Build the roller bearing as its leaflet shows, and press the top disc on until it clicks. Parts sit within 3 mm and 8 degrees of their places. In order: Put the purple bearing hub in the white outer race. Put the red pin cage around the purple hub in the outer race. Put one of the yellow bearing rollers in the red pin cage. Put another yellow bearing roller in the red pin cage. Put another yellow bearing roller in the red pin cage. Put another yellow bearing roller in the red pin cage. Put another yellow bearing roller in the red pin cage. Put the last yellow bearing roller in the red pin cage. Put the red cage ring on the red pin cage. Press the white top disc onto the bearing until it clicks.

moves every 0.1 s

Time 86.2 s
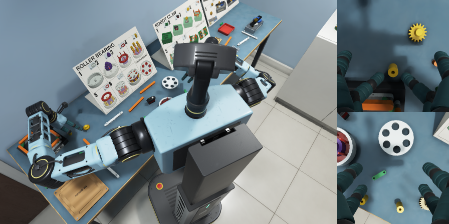C557 R527725460460591509520500598084t519450631i519550631m481549631r481451631e611700417 L375742385514597522586500448112t519566631i519434631m481479631r481521631e403680306

hold
hold
L502506499
L501513499
L501517499
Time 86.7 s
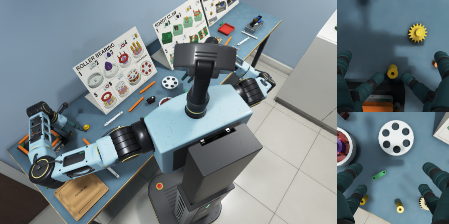C557 R527725460460591509520500598084t519450631i519550631m481549631r481451631e611700417 L375744385514597522586500448112t519566631i519434631m481479631r481521631e404680306

L501516499
L501511498
hold
L501501499
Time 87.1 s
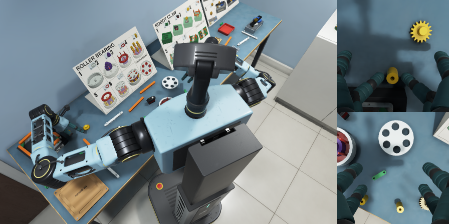C557 R527725460460591509520500598084t519450631i519550631m481549631r481451631e611700417 L375748385514597522586500448112t519566631i519434631m481479631r481521631e404682307

hold
hold
Lm500509499r500490499
Lm500514495r500486495
Lm500514495r500486495
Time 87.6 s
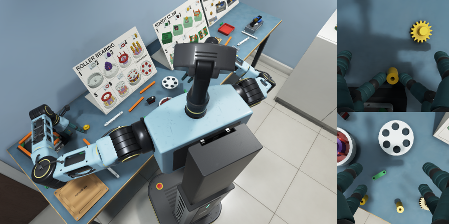C557 R527725460460591509520500598084t519450631i519550631m481549631r481451631e611700417 L375749385514597522586500448112t519566631i519434631m481483631r481517631e404682307

Lm500514494r500486494
hold
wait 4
L502488499
L505475500
